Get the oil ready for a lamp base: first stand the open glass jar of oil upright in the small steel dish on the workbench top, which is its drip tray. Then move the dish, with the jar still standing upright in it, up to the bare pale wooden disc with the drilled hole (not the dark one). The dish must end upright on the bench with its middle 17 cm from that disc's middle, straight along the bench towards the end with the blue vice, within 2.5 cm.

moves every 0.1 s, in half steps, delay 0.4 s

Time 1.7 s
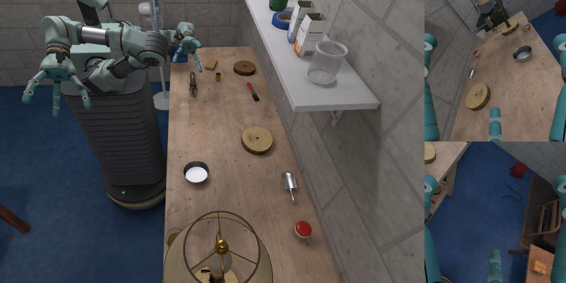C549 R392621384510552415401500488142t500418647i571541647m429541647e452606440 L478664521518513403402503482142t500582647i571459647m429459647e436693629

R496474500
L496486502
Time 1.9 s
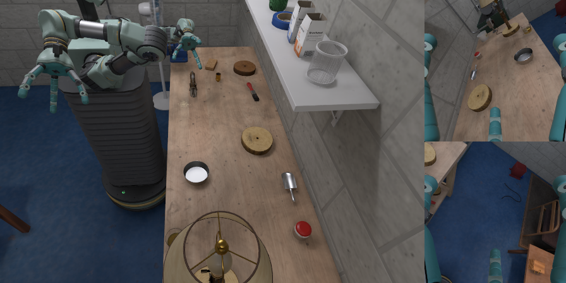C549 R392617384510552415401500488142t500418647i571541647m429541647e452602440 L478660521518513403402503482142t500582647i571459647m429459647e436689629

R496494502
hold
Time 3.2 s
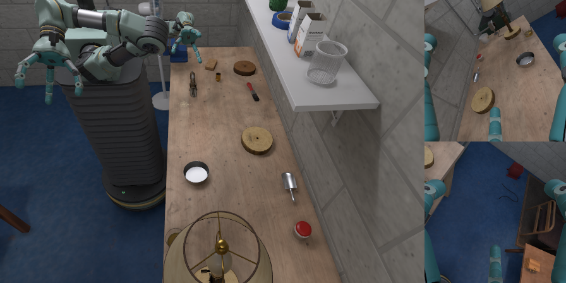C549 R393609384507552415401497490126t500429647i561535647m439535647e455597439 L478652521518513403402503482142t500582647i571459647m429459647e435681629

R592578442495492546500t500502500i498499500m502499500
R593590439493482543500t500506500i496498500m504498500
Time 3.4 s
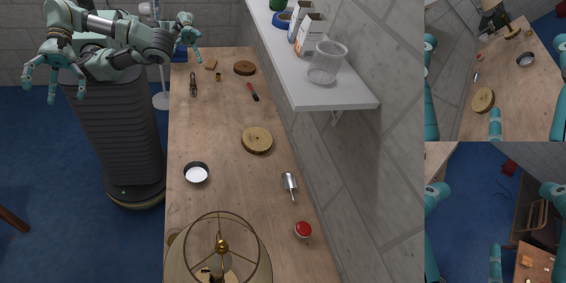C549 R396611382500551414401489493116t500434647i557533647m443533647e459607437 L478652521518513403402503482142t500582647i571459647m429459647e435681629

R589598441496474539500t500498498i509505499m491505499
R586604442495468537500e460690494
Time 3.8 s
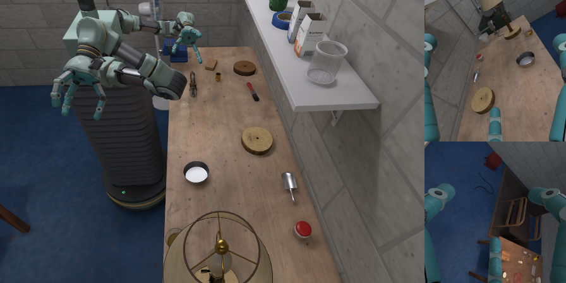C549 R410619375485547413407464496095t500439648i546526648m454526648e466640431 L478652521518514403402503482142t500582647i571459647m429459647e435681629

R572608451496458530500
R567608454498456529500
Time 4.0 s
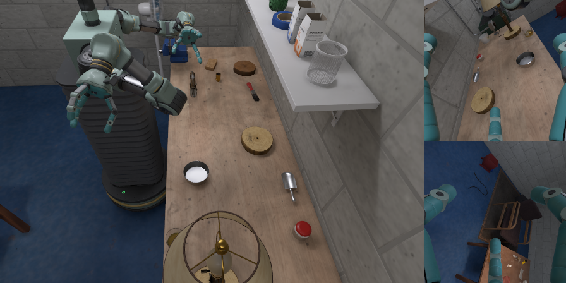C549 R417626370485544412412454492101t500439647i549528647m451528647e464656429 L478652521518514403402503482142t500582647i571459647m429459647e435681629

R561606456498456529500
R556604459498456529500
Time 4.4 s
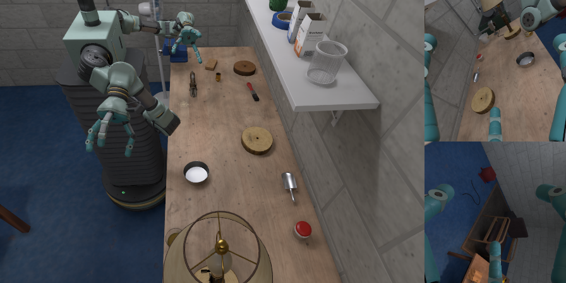C549 R430643361495540409424439477109t500437646i554531647m446531647e455683427 L478652521518514403402503482142t500582647i571459647m429459647e436681629

R548598465502456528500e422572512
R547598467502456528500e458554537
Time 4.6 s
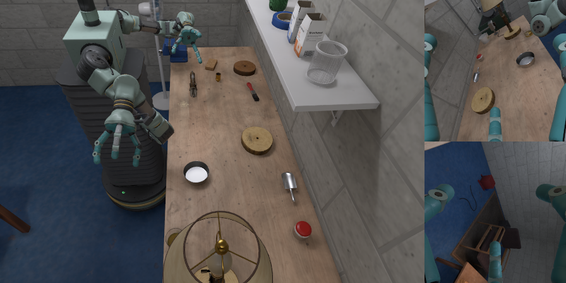C549 R435651357502540408433433470110t500437646i554531647m446531647e447694426 L478652521518514403402503482142t500582647i571459647m429459647e436681629

R546596470503456530500e485538549
R546594472503456530500e504526551
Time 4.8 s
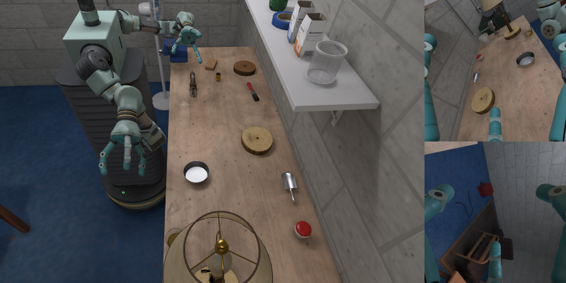C549 R440659354509540409442427463110t500437646i554531647m446531647e438703424 L478652521518514403402503482142t500582647i571459647m429459647e436681629

R545590473505458531500e507514539
R540588472508460532500e495512518
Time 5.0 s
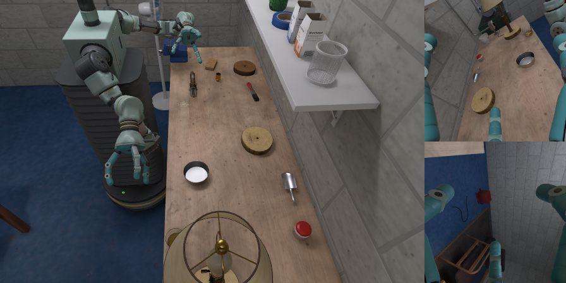C549 R444667351516541410453423456110t500437646i554531647m446531647e430709424 L478652520518514403402503482142t500582647i571459647m429459647e435681629

R538586473511462533500e481510493
R537584474513462533500e471508476
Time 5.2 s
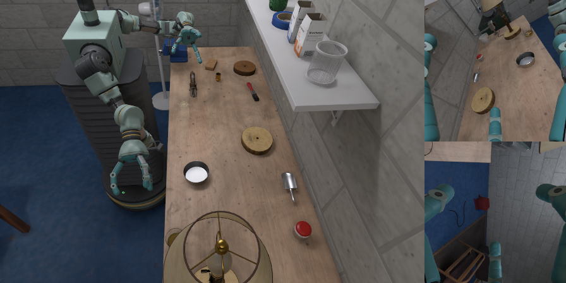C549 R447675348523543413464421451110t500437646i554531647m446531647e428713427 L478652520518514403402503482142t500582647i571459647m429459647e435681629

R535580475516464534500e470500463
R536574477518466534500e473492455
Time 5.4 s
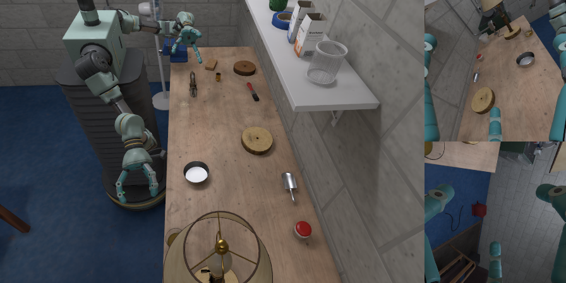C549 R451682346529547416477419447110t500437646i554531647m446531647e428714430 L478652521518514403402503482142t500582647i571459647m429459647e435681629

R534570478522468534500
R533566480525470535500
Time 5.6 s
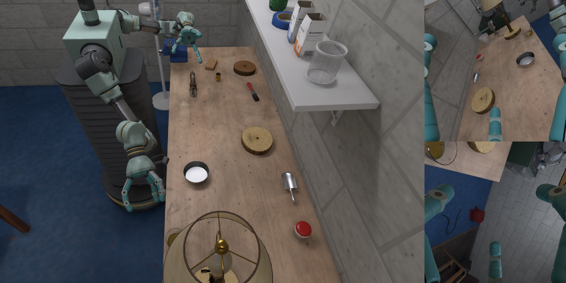C549 R455689344533551421489419443110t500437646i554531647m446531647e427715431 L478652521518513403402503482142t500582647i571459647m429459647e435681629

R531562481529472535500
R529556482531476534500
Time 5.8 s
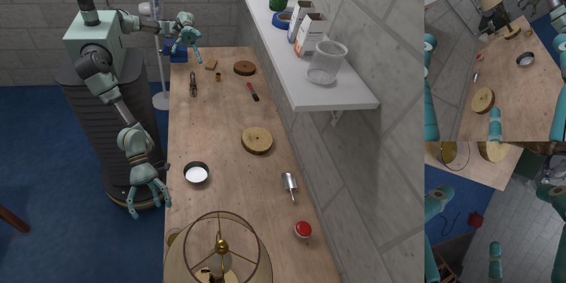C549 R458696342536557426502421439110t500437646i554531647m446531647e425715428 L478652521518514403402503482142t500582647i571459647m429459647e435681629

R527550483533478533500
R525546482535482532500e506438431
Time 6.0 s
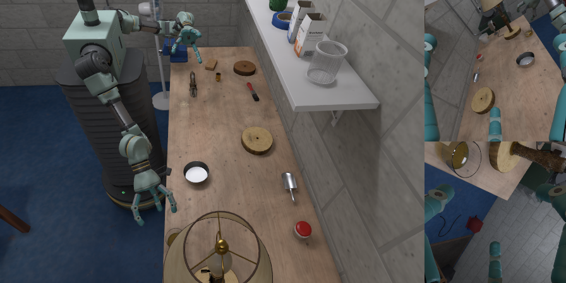C549 R461702340536564433515425436110t500437646i554531647m446531647e423715425 L478652520518514403402503482142t500582647i571459647m429459647e435681629

R521538484536484530500
R518532487532488525500
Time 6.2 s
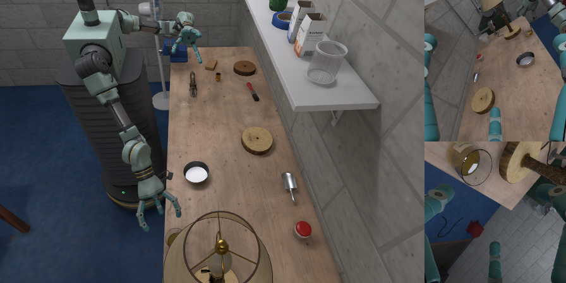C549 R463708339535572440527431432110t500437646i554531647m446531647e422712420 L478652521518514403402503482142t500582647i571459647m429459647e435681629

R511522490526492519500
R506514495519494513500
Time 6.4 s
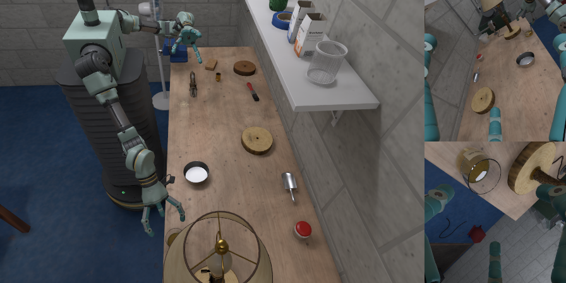C549 R466712337531580449537440429110t500437646i554531647m446531647e422709415 L478652520518514403402503482142t500582647i571459647m429459647e435681629

hold
hold
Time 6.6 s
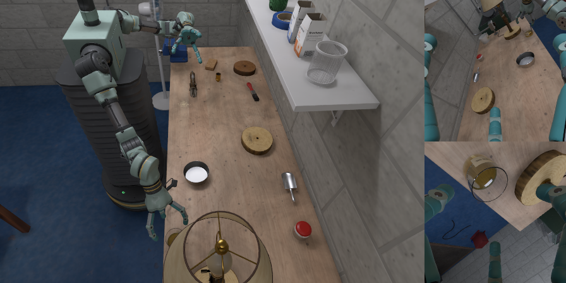C549 R468716336526587458545451425110t500437646i554531647m446531647e422704410 L478652520518514403402503482142t500582647i571459647m429459647e435681629

hold
hold
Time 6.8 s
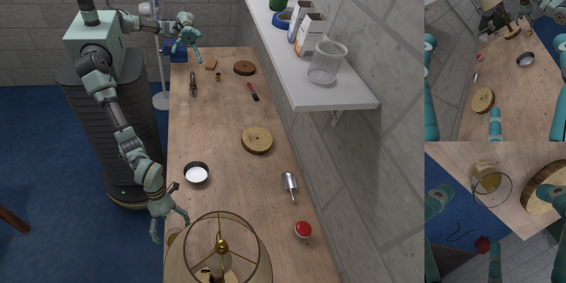C549 R469719335522592466549460423110t500437646i554531647m446531647e423699406 L478652520518514403402503482142t500582647i571459647m429459647e435681629

hold
hold
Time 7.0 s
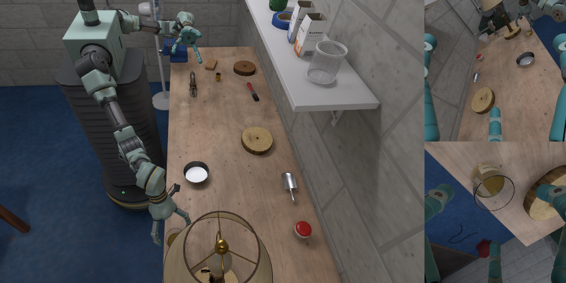C549 R469720335520594471552465422110t500437646i554531647m446531647e424697404 L478652520518514403402503482142t500582647i571459647m429459647e435681629

hold
R497494504
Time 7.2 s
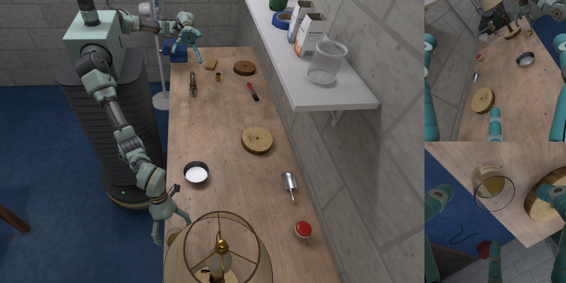C549 R469720335519594471552465422110t500437646i554531647m446531647e424696404 L478652521518514403402503482142t500582647i571459647m429459647e435681629

hold
hold
R497494504
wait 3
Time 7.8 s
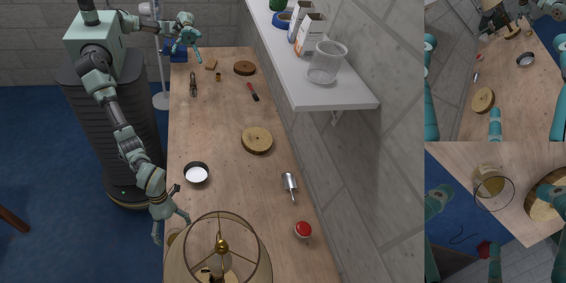C549 R469720335519594471552465422110t500437646i554531647m446531647e424696404 L478652520518514403402503482142t500582647i571459647m429459647e435681629

R499506498t500508500i495498500m505498500
R503518496
R509538491i495498500m505498500
R512554488t500501500i496498500m504498500e520502515
R512562488e518502516
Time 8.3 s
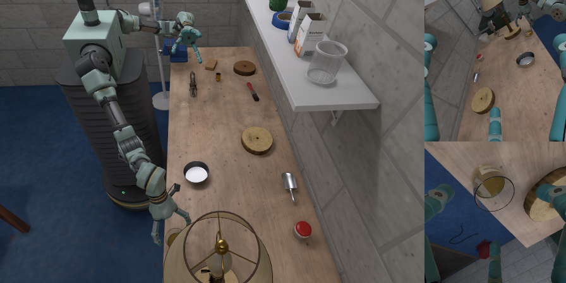C549 R469720335519594471552465422110t500437646i554531647m446531647e424696404 L478652520518514403402503482142t500582647i571459647m429459647e435681629

R508562489t500501500e513504514
R506552493t500501500i496497500m504497500
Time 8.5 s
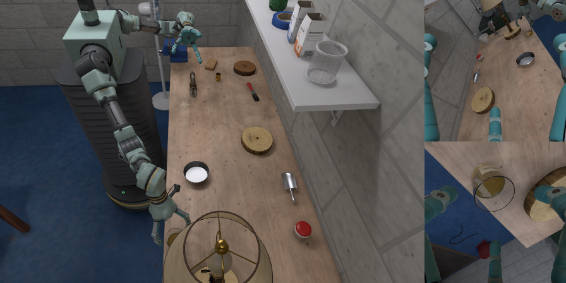C549 R470721334519594471552465422101t500443646i551530646m449530646e424696404 L478652521518514403402503482142t500582647i571459647m429459647e435681629

R503538496t500508500i487492499m513492499
R500522500t500501500i497498500m503498500
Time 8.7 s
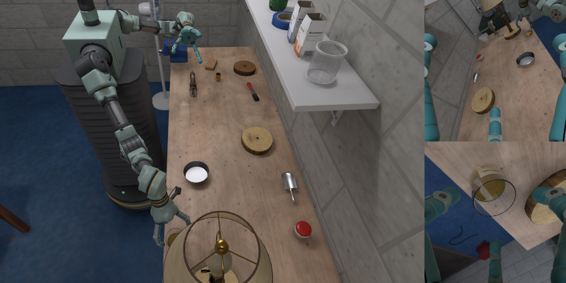C549 R471724333519594471552466422097t500445646i549529646m451529646e426696406 L478652521518514403402503482142t500582647i571459647m429459647e435681629

Rt500499500i504502500m496502500
hold
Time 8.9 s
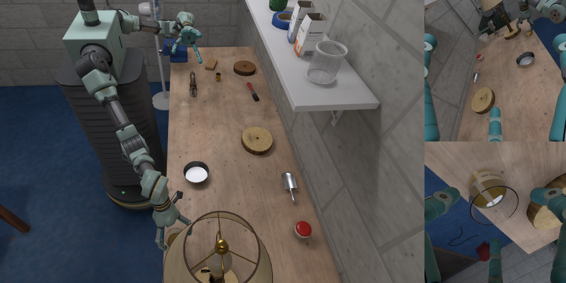C549 R472730332519594472552466422095t500444646i548528646m452528646e427697407 L478652520518514403402503482142t500582647i571459647m429459647e435681629

Rt500498500
hold
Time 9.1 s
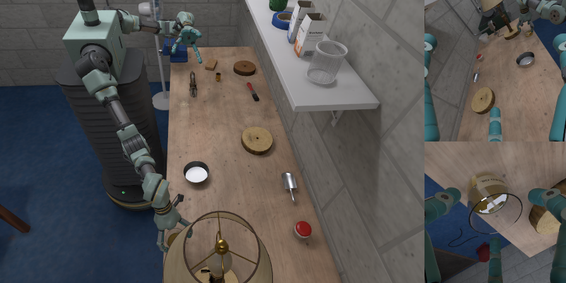C549 R472734332519594472552466422087t500447646i543525646m457525646e427697407 L478652520518514403402503482142t500582647i571459647m429459647e435681629

hold
Rt500505500i496498500m504498500
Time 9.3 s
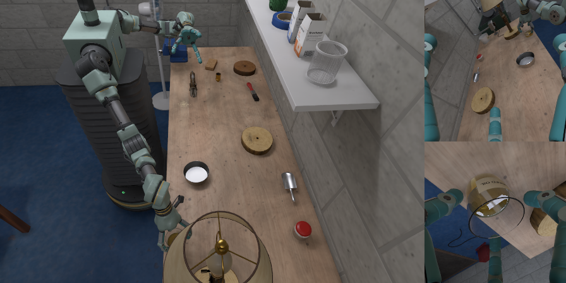C549 R472735332519594471552465422085t500447646i543525646m457525646e427697408 L478652520518514403402503482142t500582647i571459647m429459647e435681629

Rt500513500i489494500m511494500
hold
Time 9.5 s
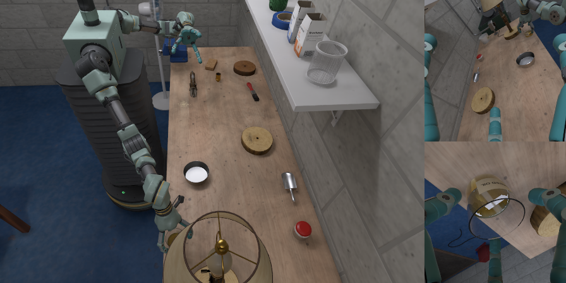C549 R472735332519594471552465422093t500446646i547527646m453527646e427697408 L478652521518514403402503482142t500582647i571459647m429459647e435681629

Rt500512500i490494500m510494500
Rt500512500i490494500m510494500
Rt500501500i499500500m501499500
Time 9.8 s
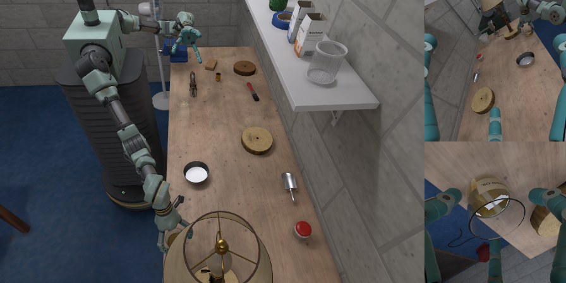C549 R472735332519594471552465422088t500448647i545526646m455526646e427697408 L478652521518514403402503482142t500582647i571459647m429459647e435681629

Rt500506498i491495498m509494498
Rt500513496i482489495m518489495
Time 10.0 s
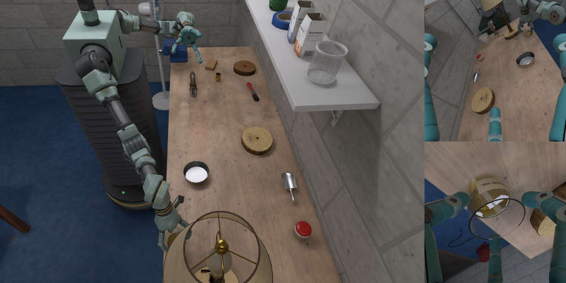C549 R472735332519594471552465422071t500457647i538522646m462522646e427697408 L478652521518514403402503482142t500582647i571459647m429459647e435681629

Rt500519495i477486492m524486492
hold
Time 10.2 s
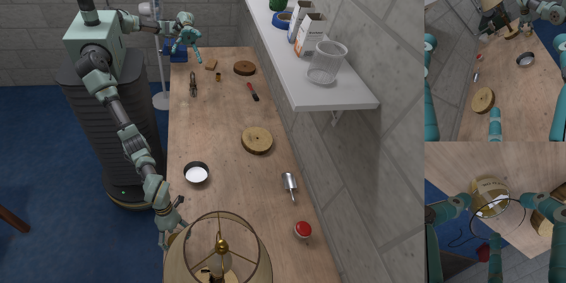C549 R472735332519594471552465422068t500459647i536521647m463522647e427697408 L478652521518514403402503482142t500582647i571459647m429459647e435681629

hold
hold
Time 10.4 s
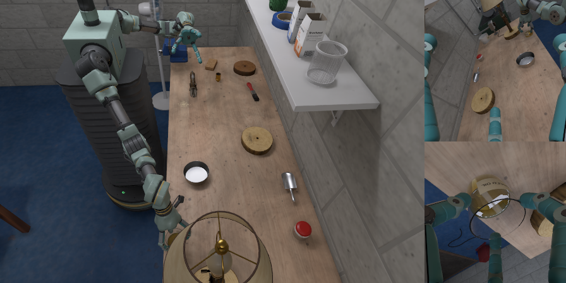C549 R472735332519594471552465422068t500459647i536521647m463521647e427697408 L478652521518514403402503482142t500582647i571459647m429459647e435681629

Ri478488493
R496494500
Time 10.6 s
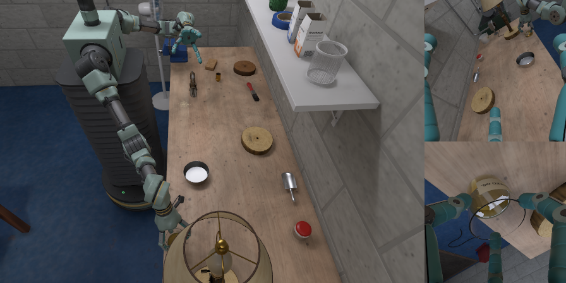C549 R472735332519594471552466422066t500459646i535520646m464521647e427697408 L478652520518514403402503482142t500582647i571459647m429459647e435681629

hold
hold
